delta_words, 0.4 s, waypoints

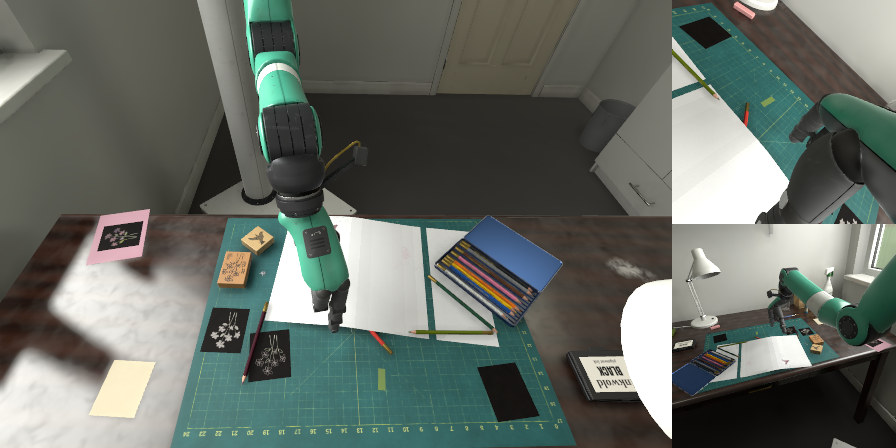R -7 500 287, -5 98 18, 27 19 -94, 81, tips 29 -10 153, 22 129 153, 9 54 96. Camera 1341, 2 76 65, 100 -3 0

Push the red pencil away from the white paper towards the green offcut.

R close 47t548635440i515545470m497630537
